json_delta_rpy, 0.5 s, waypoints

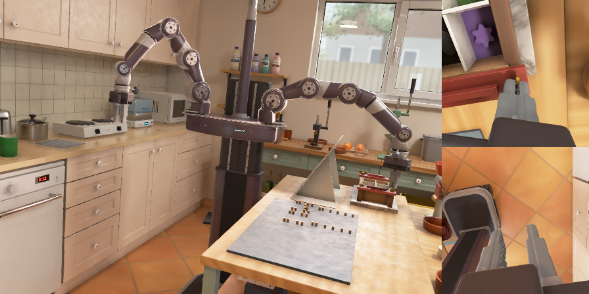R 320 -434 262, 0 0 -100, 0 -100 0, 27. L 11 728 115, 0 0 -100, 38 93 0, 3. Base. Camera 1740 576 486, -92 -34 -18, -36 93 10

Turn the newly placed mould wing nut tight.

{"right": {"position": {"x": 0.1, "y": 0.4, "z": 0.1}, "rotation": {"roll": 0.0, "pitch": 0.1, "yaw": 0.0}}, "left": {"position": {"x": -0.1, "y": 0.6, "z": 0.0}, "rotation": {"roll": 0.2, "pitch": 0.2, "yaw": -67.8}, "grip": 0.00}}
